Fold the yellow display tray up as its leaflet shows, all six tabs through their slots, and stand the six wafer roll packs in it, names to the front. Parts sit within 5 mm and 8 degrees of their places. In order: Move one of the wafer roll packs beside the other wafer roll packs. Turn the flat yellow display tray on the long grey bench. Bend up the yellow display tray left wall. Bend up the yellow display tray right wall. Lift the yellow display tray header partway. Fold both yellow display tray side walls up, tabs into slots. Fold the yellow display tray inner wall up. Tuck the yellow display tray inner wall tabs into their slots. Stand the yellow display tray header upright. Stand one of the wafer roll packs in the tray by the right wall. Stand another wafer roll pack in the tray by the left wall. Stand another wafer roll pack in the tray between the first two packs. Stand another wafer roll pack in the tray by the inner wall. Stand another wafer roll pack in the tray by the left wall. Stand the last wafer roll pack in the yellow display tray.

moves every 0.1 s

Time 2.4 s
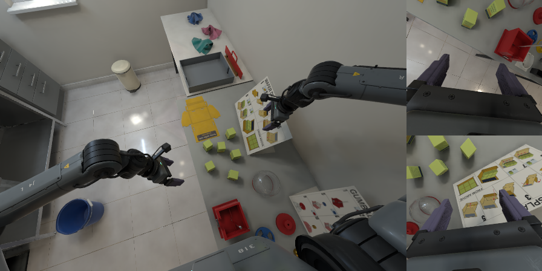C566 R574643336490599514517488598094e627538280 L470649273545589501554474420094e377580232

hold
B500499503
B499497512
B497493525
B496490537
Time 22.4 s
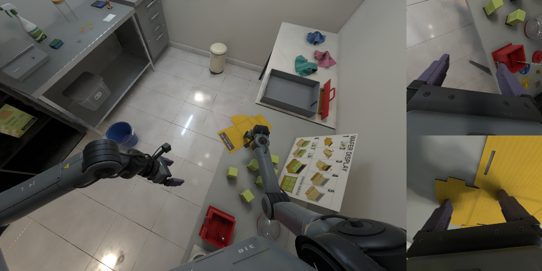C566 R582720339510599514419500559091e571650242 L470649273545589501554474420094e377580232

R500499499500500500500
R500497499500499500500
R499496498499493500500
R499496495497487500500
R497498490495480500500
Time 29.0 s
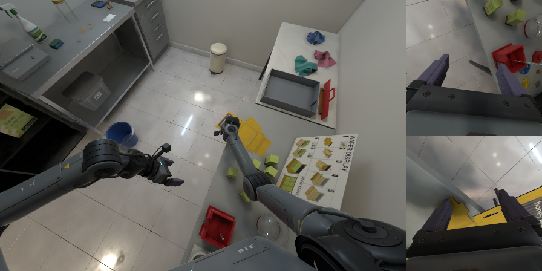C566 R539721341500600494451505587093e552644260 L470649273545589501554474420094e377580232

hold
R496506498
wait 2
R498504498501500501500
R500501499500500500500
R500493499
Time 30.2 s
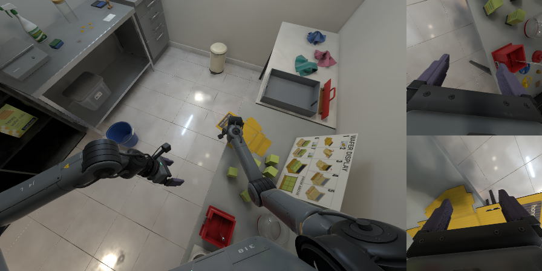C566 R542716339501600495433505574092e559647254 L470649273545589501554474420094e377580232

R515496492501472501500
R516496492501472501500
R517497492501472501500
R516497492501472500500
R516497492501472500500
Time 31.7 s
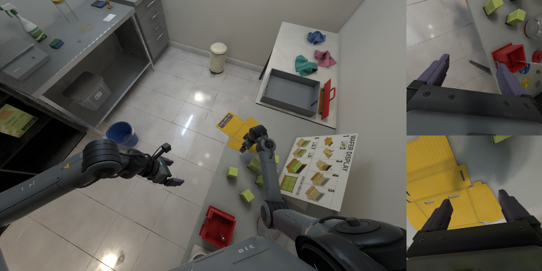C566 R570710325503600503433505426092e569651234 L470649273545589501554474420094e377580232

hold
hold
hold
R500518500500501500496
R500533501
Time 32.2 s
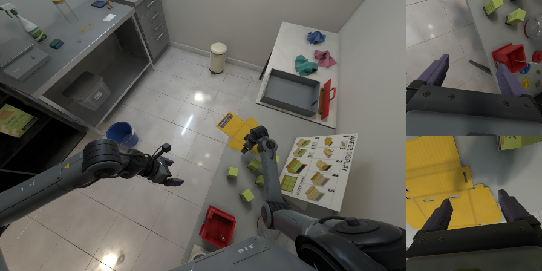C566 R570713325504600504436505423092e571651234 L470649273545589501554474420094e377580232

R501528500
R501514501
R501505503
R503502504
R503500504500500501500
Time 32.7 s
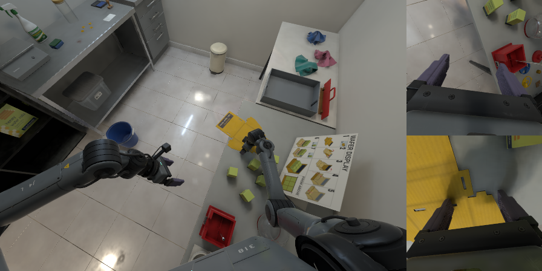C566 R571721326504600503436505423089e574651236 L470649273545589501554474420094e377580232

R502501502499500501500
R500504500499500501500
R500506498499500501500
R500509496498500501500
R500512495
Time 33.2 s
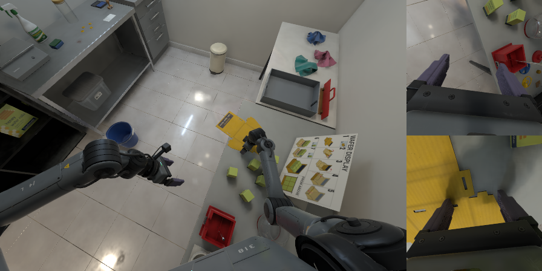C566 R571721326502600502436503423088e573651237 L470649273545589501554474420094e377580232

R500513494
R500514494497500501495
R500515494
hold
hold
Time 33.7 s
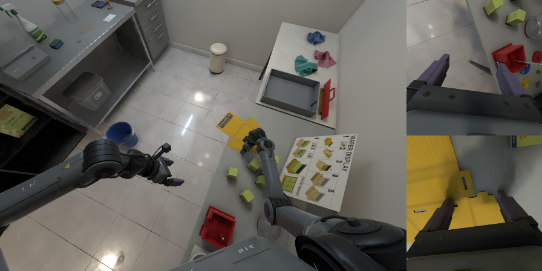C566 R571721326502600502436503423087e573651237 L470650273545589501554474420094e377580232

hold
hold
R500515493494500504506
R500515492491500506500
R500514492488501509500
R499513492487501510500
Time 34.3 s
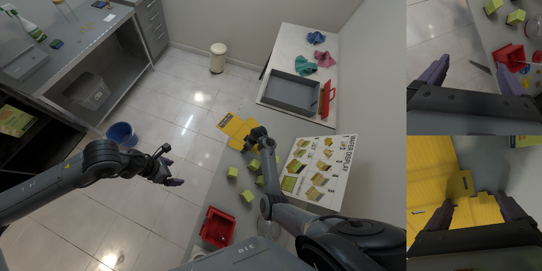C566 R572720326496600496437494423087e569650240 L470650273545589501554474420094e377580232

R499513491488501509500
R499514491489501508490
R498514491490501507500
R498515491491501506500
R498515491492501506500
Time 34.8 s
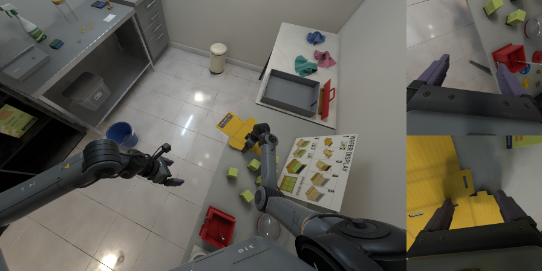C566 R572719326490599487437484424086e565649246 L470649273545589501554474420094e377580232

R498515491492501506500
R498514491491501506500
R498513491490502507500
R498513492489502507506
R498512492490502507490
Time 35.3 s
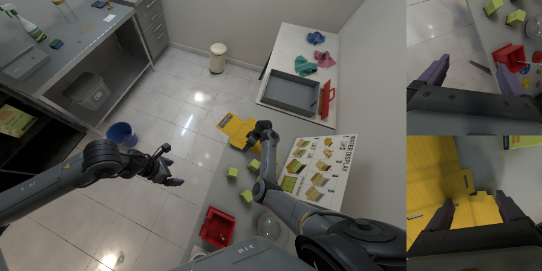C566 R572718327484596479439474425083e563647253 L470649273545589501554474420094e377580232

R497513491492502506494
R497514491493502505500
R497514491493502504500
R497514491494502503500
R497513492494502503500
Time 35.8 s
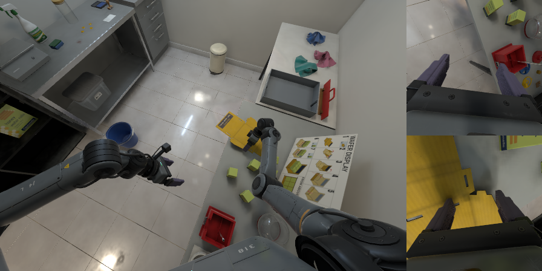C566 R572717327478594474441466427081e563646258 L470649273545589501554474420094e377580232

R498512492493502505500
R498510493491502506500
R498509494491502506500
R498509494492502505500
R498508495493502504500
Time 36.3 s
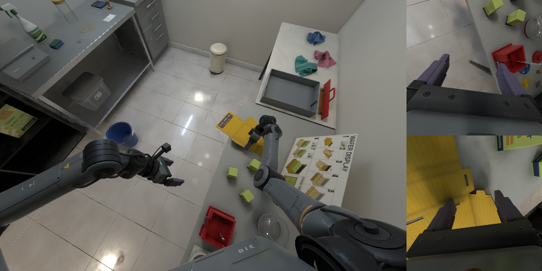C566 R573715328471589465444455430077e564643265 L470649273545589501554474420094e377580232

R499506496494502503500
R499505497
R499505497
hold
hold
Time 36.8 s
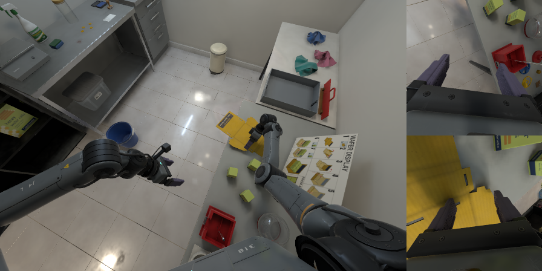C566 R573715328470588463444452432075e566641267 L470649273545589501554474420094e377580232

R499501497502501498517
R498495498506501495500
R497487497511500491500
R499482500514500488500
R510488512511500490500
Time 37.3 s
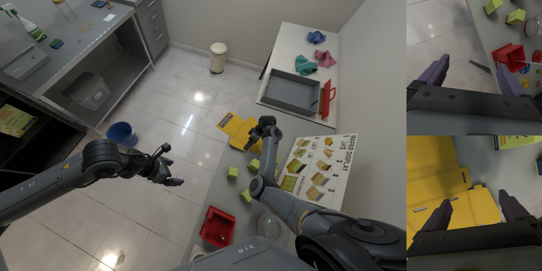C566 R573709328483596479439473426092e560646256 L470649273545589501554474420094e377580233

R524496529508500494500
R533499539506500495500
R532501538505500495500
R531502537505500496500
R532501538506500496500
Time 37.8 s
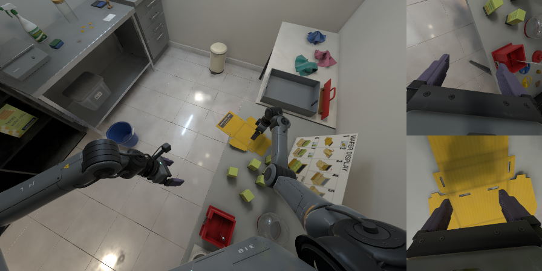C566 R588710346491599488437485424092e575641267 L470649273545589501554474420094e377580232

R532500538506500496500
R529501535506500496500
R518500522504500497500
R506500507
hold
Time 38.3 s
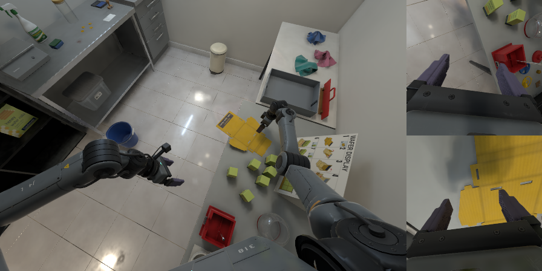C566 R600710360497600496436495423092e585632278 L470649273545589501554474420094e377580232

hold
R500518500500500500495
R500533500
R500527499
R500513499
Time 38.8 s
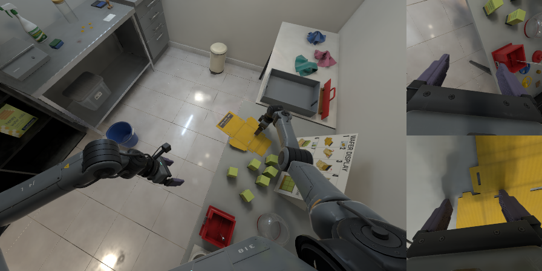C566 R599719360497600496436494423092e586628282 L470649273545589501554474420094e377580232

R498506497
R497503496
R497501497501500499500
R498501498
R498504497501500499500
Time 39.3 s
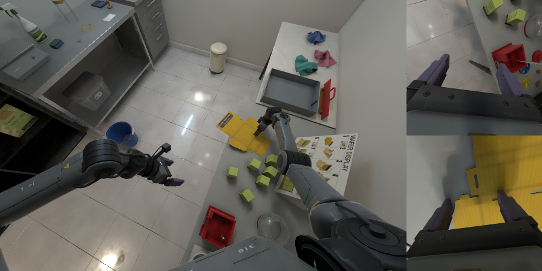C566 R598721359498600497436496423087e585631279 L470649273545589501554474420094e377580232

R499507498501500499500
R499510496501500499500
R498513494
R498514494
R498515493500499499495
R497516493
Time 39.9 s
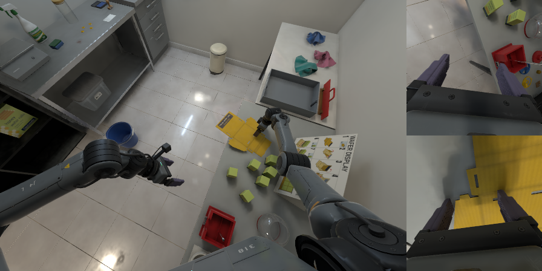C566 R598721359498600498436497423088e585632278 L470650273545589501554474420094e377580232

R497517492
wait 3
R497517492501500498506
hold
hold
R497519491502499497500
